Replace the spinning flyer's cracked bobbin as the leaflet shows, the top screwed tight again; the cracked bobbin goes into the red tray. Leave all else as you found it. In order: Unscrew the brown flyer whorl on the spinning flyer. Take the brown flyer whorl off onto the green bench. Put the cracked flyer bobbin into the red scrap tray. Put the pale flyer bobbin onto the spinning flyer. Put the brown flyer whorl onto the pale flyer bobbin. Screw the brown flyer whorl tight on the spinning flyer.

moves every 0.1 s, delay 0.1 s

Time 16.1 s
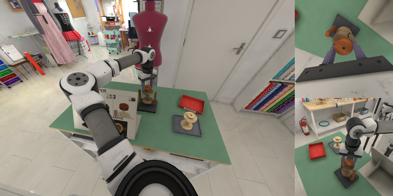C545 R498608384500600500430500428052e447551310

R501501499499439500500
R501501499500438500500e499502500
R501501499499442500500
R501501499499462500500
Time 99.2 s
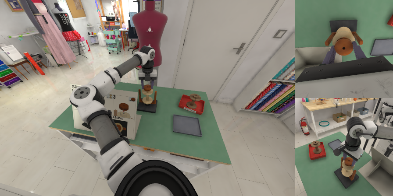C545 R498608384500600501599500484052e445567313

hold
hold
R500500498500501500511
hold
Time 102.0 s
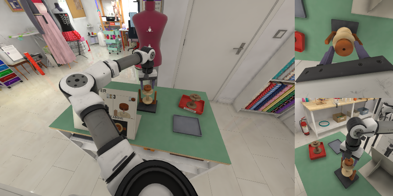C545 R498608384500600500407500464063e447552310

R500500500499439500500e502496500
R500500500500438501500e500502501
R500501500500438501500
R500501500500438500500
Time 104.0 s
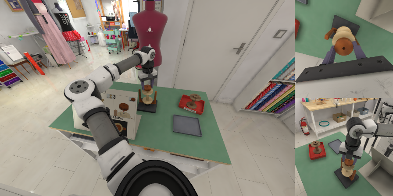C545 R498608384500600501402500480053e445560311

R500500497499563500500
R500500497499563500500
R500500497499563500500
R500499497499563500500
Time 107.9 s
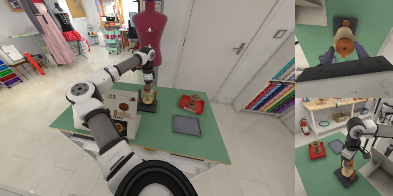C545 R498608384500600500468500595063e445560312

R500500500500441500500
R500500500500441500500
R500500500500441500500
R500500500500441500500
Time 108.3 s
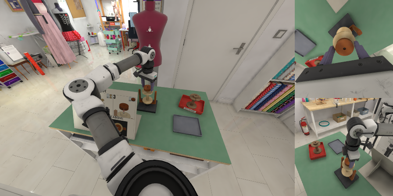C545 R498608384500600500409500542063e446556311

R500500500500442500500
R500501500499442500500
R500500500500441500500
R500500500500441500500
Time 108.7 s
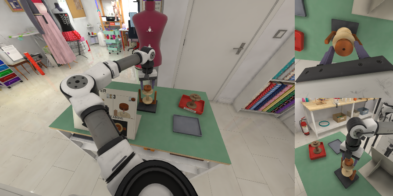C545 R498609384500600500407500462063e447552310

R500499500500441500500e501496499
R500500500499442500500e499505502
R501500500499442500500
R500501500500454501460
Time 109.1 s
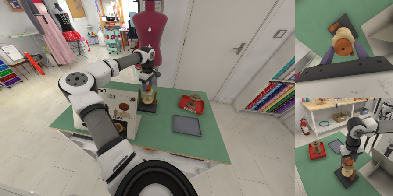C545 R498609384500600500464500407063e447551310

R500500500500475501460
R500500500500492500460
R500500500
R500500500500500500460
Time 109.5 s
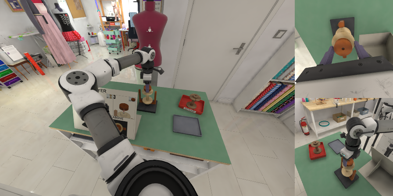C545 R498609384500600500496500400054e448550309

R500500498500501500490
R500500498500513500490
R500500498500536500490
R500500498500554500500
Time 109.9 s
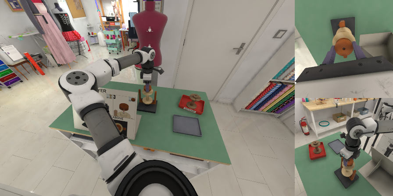C545 R498609384500600500485500401051e447551310

R500500498500562500500
R500500498500563500500
R500500498500563500500
R500500498500563499500
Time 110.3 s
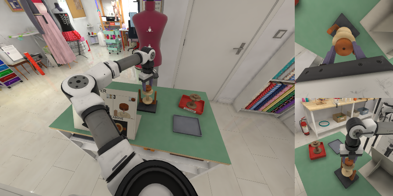C545 R498609384500600500417500445051e446555311

R500500498500563499500
R500500498500563499500
R500500498500563499500
R501499498500563499500e497515502
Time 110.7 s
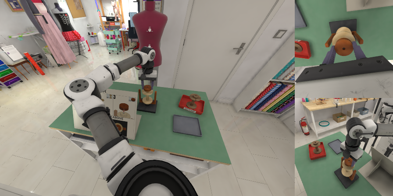C545 R498609384499600500404499527051e445560311

R501499498500563499500
R501499498500563499500
R501499498500563499500
R501499498499563499500
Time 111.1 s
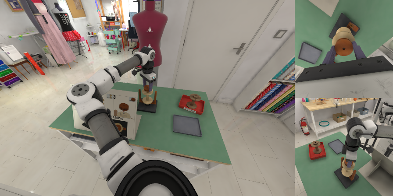C545 R498609384499600501457499590051e445564312

R501499498499563499500
R501499498500563499500
R501499498499563499500
R501499498499562500500
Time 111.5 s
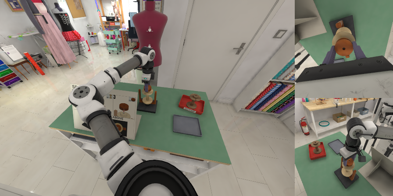C545 R498609384500600501541500591051e445567313

R501499497500559500500
R501499497499554500500
R501499497499548500500e500492498
R501499497499542500500
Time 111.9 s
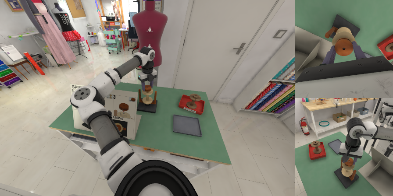C545 R498609384500600500593500537051e445567313

R501499497499536500500
R500499497499532500500
R500499498500530500500
R500499500500524500500
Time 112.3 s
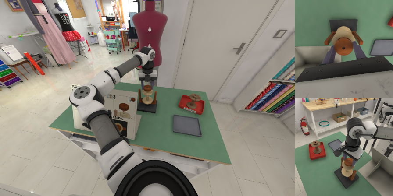C545 R498609383500600500600500493053e445567313

hold
R501500500500505500500
hold
hold
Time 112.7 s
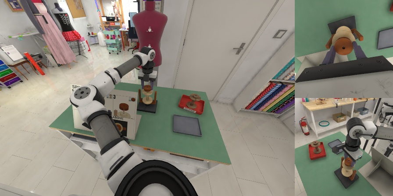C545 R498609384500600500598500478053e445567313

R501500500500501500517
hold
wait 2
R500500500
hold
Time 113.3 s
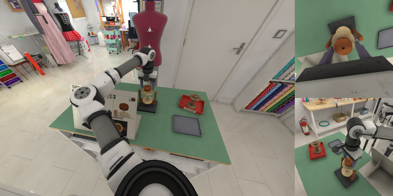C545 R498609384500600500597500477070e445567313

R499494500500501500540
R500484500
R500470500
R499459500
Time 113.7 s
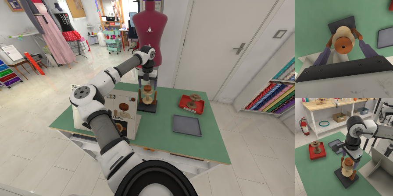C545 R498605383500600500597500476105e446564313

R500455500
R500459500
R500469500
R499478501
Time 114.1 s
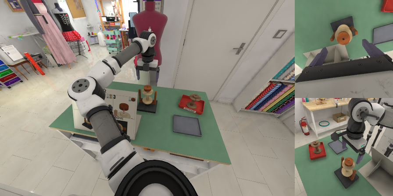C545 R498588383500600500597500476110e449556313

R500486500
R500492500
R500497500
hold
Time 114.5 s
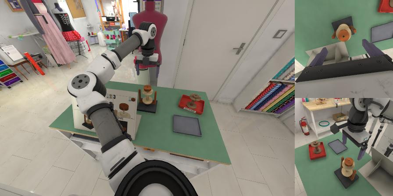C545 R498583383500600500597500476110e450554313

hold
hold
hold
hold
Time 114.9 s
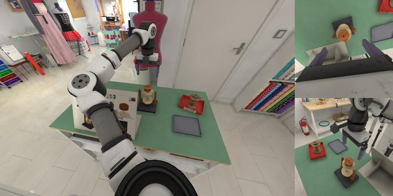C545 R498583383500600500597500476110e450554313

hold
hold
hold
hold
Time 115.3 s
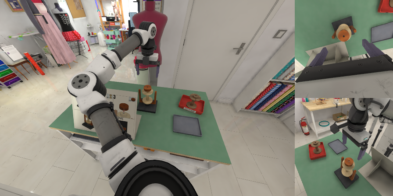C545 R498583383500600500597500476110e450554313

done
